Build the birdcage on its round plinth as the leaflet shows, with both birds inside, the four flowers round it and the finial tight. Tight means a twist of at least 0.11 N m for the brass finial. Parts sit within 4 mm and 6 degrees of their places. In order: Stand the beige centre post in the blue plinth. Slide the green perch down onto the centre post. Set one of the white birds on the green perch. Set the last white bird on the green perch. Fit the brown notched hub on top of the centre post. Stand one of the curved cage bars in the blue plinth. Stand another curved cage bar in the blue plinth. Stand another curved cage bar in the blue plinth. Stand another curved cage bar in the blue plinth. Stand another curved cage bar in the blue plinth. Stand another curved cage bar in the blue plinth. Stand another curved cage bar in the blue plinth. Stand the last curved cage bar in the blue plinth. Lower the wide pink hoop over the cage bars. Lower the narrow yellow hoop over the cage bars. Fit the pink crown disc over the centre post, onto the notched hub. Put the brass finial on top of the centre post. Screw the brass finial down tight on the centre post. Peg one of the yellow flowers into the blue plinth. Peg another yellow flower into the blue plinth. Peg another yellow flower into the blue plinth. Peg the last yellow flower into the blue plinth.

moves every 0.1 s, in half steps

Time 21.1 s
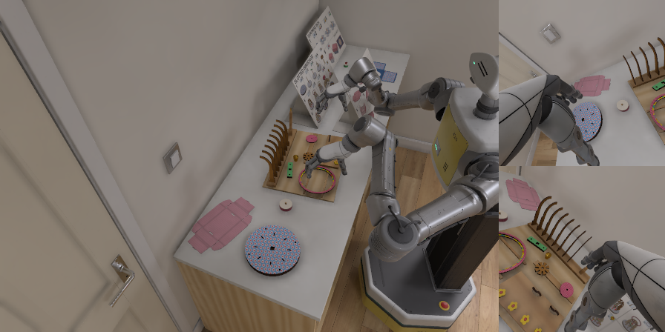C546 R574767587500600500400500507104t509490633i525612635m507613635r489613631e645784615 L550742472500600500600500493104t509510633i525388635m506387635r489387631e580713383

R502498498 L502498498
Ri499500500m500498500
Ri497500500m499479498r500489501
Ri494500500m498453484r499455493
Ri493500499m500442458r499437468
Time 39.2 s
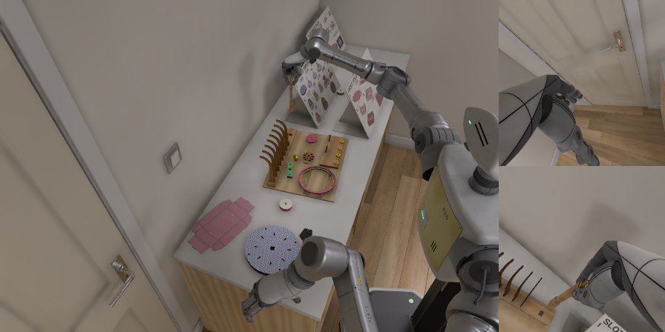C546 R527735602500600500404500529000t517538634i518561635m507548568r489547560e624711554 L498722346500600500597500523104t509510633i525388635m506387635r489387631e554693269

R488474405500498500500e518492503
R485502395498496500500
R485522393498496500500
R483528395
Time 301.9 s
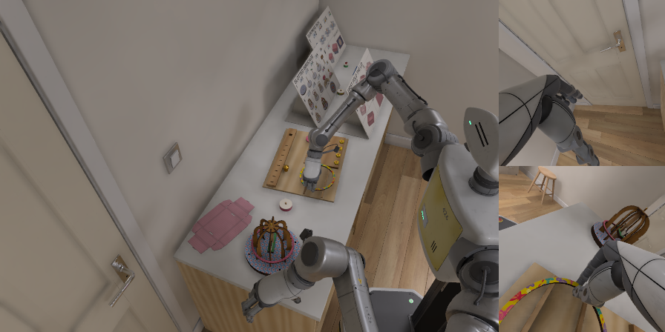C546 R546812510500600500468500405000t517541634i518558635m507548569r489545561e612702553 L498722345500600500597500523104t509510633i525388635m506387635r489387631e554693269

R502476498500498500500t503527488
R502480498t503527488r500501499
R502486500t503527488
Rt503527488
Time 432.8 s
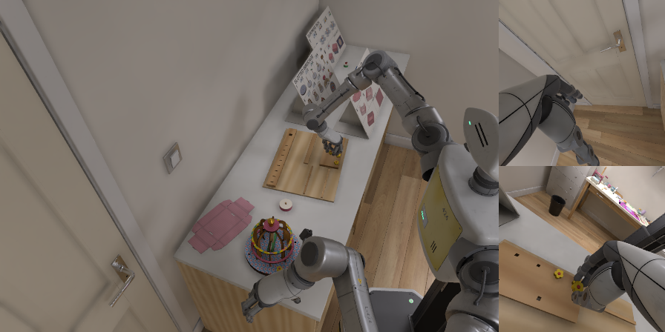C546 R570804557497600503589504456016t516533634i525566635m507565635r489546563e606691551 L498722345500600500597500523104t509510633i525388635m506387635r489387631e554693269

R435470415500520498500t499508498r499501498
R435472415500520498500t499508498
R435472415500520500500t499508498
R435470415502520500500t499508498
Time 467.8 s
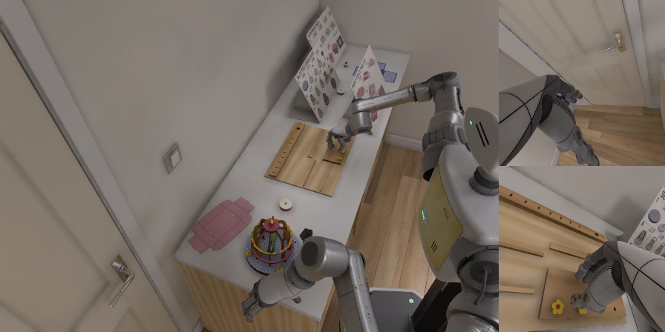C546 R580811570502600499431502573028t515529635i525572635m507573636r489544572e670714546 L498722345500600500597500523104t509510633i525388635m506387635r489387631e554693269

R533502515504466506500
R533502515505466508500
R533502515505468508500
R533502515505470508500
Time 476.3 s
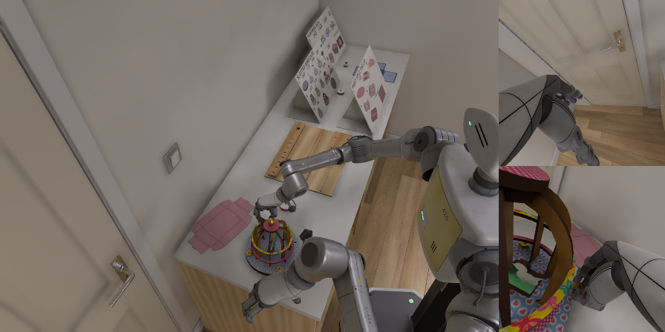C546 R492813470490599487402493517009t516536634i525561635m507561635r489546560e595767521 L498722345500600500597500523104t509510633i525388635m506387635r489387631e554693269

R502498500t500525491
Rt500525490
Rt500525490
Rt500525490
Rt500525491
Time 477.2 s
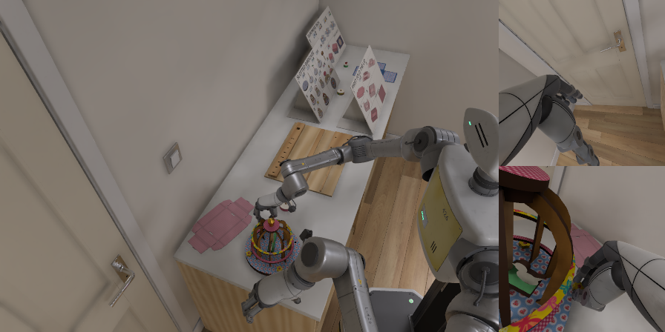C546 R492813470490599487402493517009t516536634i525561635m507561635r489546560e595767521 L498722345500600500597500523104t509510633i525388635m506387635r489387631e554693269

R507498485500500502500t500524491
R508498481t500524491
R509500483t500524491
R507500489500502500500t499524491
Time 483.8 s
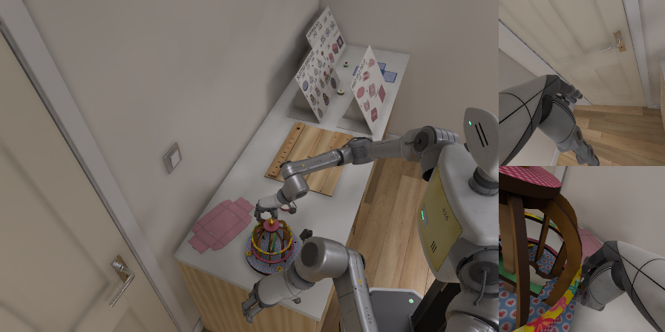C546 R493813467492599487402494518009t516536634i526561635m506561635r489546560e595768520 L498722345500600500597500523104t509510633i525388635m506387635r489387631e554693269

R503500490t498524491
R502502496t498524491
R502502500t498524491
R502502500t498524491
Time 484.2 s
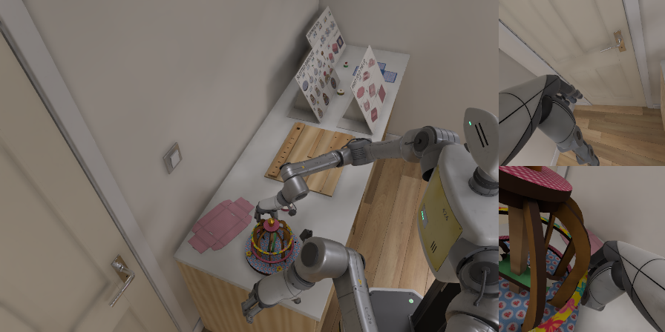C546 R493814466492599487402495518009t516536634i526561635m506561635r489546560e594768519 L498722345500600500597500523104t509510633i525388635m506387635r489387631e554693269

R502502500t498524491
R502502500t498524491
Rt498524491
Rt498524491
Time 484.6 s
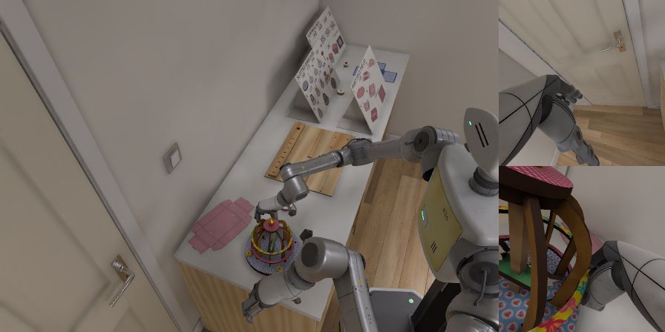C546 R493814466492599487402494518009t516536634i526561635m506561635r489546560e594768519 L498722345500600500597500523104t509510633i525388635m506387635r489387631e554693269

Rt498524491
Rt498524491
Rt498524491
R502502500t498524491
Rt498524491
R502502500t498524491
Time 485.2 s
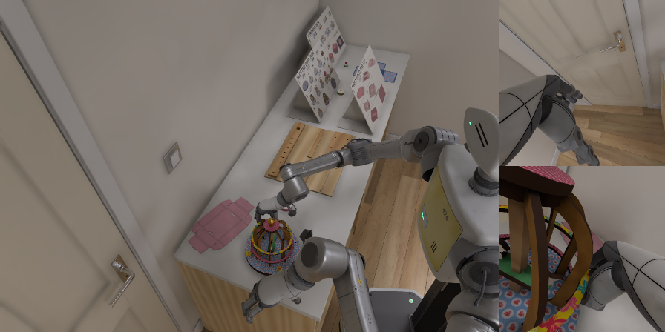C546 R493815466492599487402495518009t516536634i526561635m506561635r489546560e594768519 L498722345500600500597500523104t509510633i525388635m506387635r489387631e554693269

Rt498524491
Rt498524491
Rt498524491
Rt498524491
R502500500t498524491
Rt498524491
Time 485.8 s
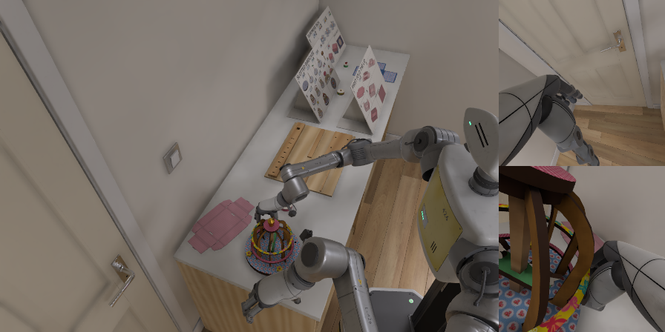C546 R493815466492599487402495518009t516536634i526561635m506561635r489546560e594768519 L498722345500600500597500523104t509510633i525388635m506387635r489387631e554693269

R502502500t498524491
R502502500t498520494i497489496m500492497
Rt499508498i499496499m500497499
Rt500499500i500501500m499500500
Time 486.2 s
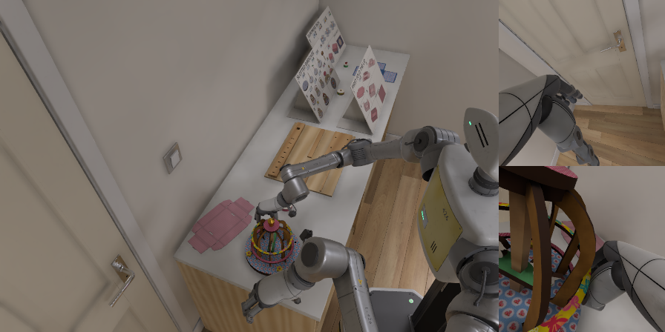C546 R493816466492599487402495518010t516535634i526561635m507562636r489546560e594769519 L498722345500600500597500523104t509510633i525388635m506387635r489387631e554693269

Rm500501500
Ri500501500
Rt500500499i500501500m500501500
Rt500498500i500503500m500503500
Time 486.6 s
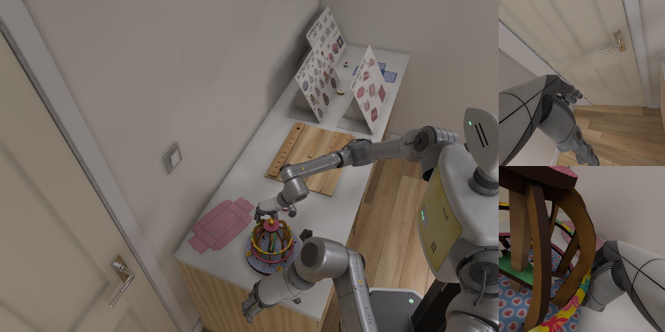C546 R493816466492599487402495518014t516533634i526563635m507564636r489546560e594769519 L498722345500600500597500523104t509510633i525388635m506387635r489387631e554693269

Rt499494500i500508500m500509499r500499503
Rt499493500i500510499m500509499r500499506
Rt499496500i499507500m500506500r500499507
Rt500501500i499502500r500499506
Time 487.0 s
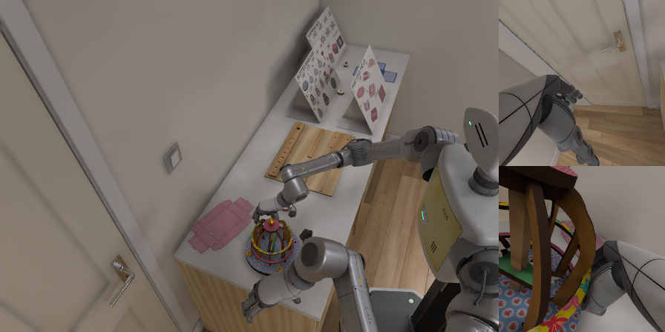C546 R493816466492599487402495518029t515527634i526573635m507572635r489545567e594769519 L498722345500600500597500523104t509510633i525388635m506387635r489387631e554693269

Rt500502500r500499505
hold
R502492502r500499502
R502486502
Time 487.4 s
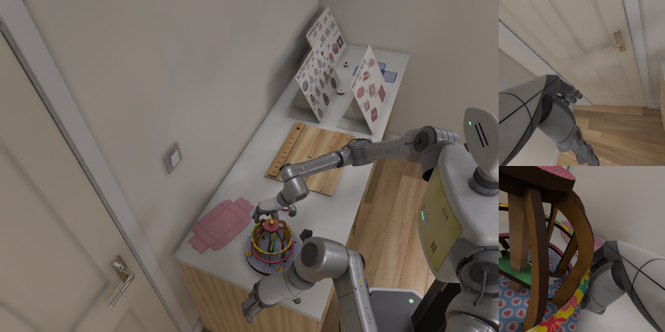C546 R493815466492599487402495518027t515529634i525572635m507573636r489544571e594768519 L498722345500600500597500523104t509510633i525388635m506387635r489387631e554693269

R501482508
R497480514
R494480527e497490510
R493480535e499488512
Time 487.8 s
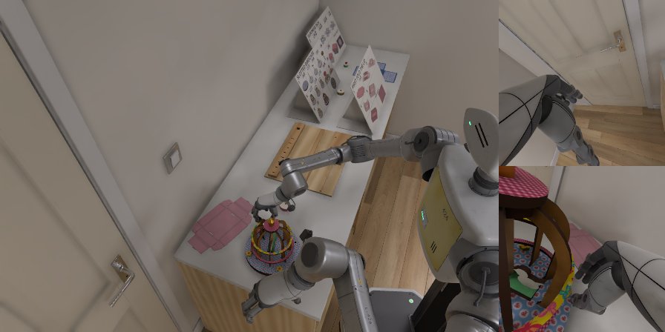C546 R492811470492599487402495518027t515529634i525572635m507573636r489543571e594766521 L498723345500600500597500523104t509510633i525388635m506387635r489387631e554693269

R496486524
hold
hold
hold
R513492509
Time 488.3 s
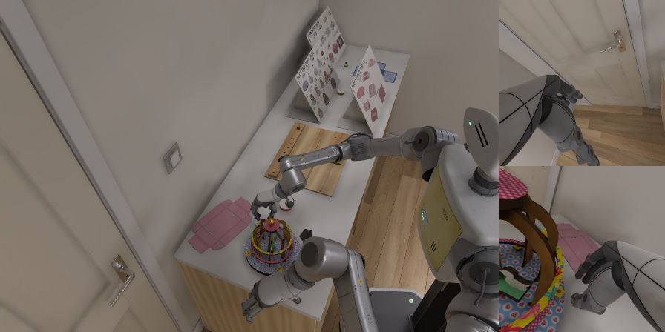C546 R491810472492599487402495518027t515529634i525572635m507573636r489543571e594765523 L498722345500600500597500523104t509510633i525388635m506387635r489387631e554693269

R524488520
R541490537502502500500
R557494554502504500500i500501500
R567496563502506500500e568480541
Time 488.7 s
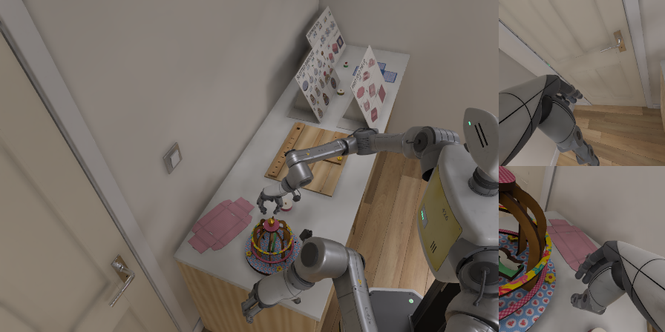C546 R498808479492599488402494519027t515529634i525572635m507573636r489543571e603762529 L498722345500600500597500523104t509510633i525388635m506387635r489387631e554693269

R572496568502506500500e574476540
R574498570504506498500e576470540
R574500570504506498500e575464538
R572500570504506500500e575458536
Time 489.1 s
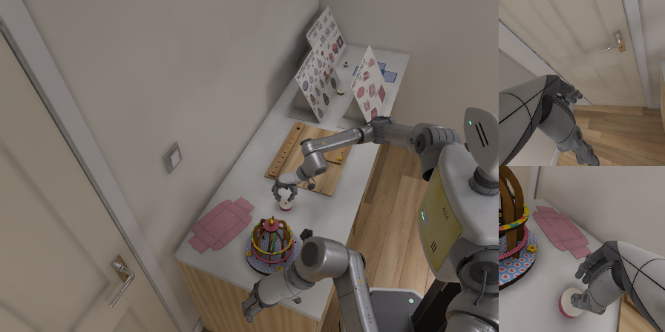C546 R516808496492599491403494524027t515529634i525573635m507573636r489543571e621755538 L498722345500600500597500523104t509510633i525388635m506387635r489387631e554693269

R574500572504506500500e575454532
R574500570504506498500e575450528
R574500570504506498500e570446524
R574500570504506500500e570442520
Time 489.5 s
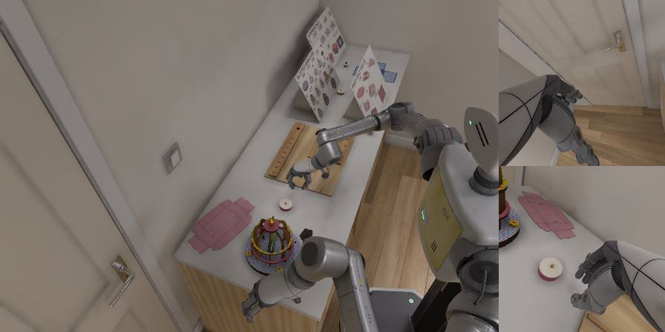C546 R532808512492599494404494528027t515529634i525573635m507573636r489543571e638743545 L498722345500600500597500523104t509510633i525388635m506387635r489387631e554693269

R574500570502506500500e568440517
R574500570504506498500
R574500570504506498500
R574500570504506500500
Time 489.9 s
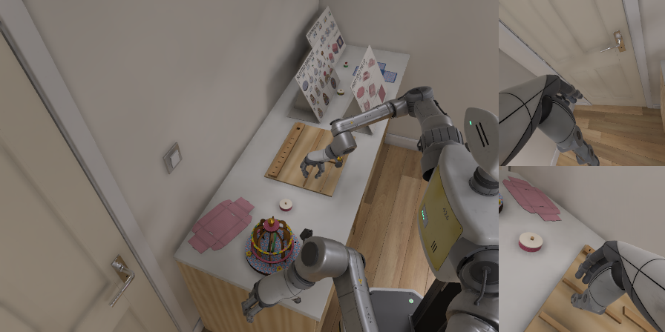C546 R548808528492600497406494532027t515529634i525573635m507573636r489543571e653728548 L498722345500600500597500523104t509510633i525388635m506387635r489387631e554693269

R574502570504506500500
R574502570504508498500
R574502570504508498500
R572502570504506498500e542454493
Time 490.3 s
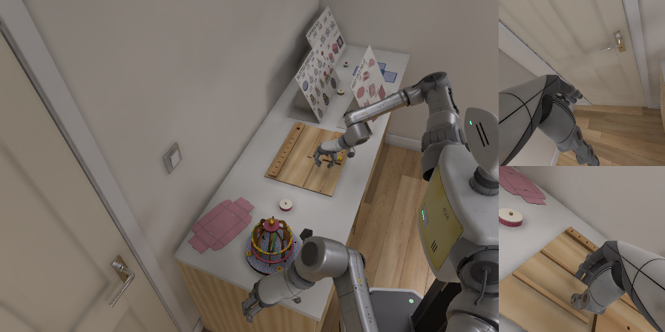C546 R564809544493600499407493537027t515529634i525573635m507573636r489543571e664714548 L498722345500600500597500523104t509510633i525388635m506387635r489387631e554693269

R572502568504506500500e532452493
R567504563504506500500e522454496
R559504555504506498500
R550502546
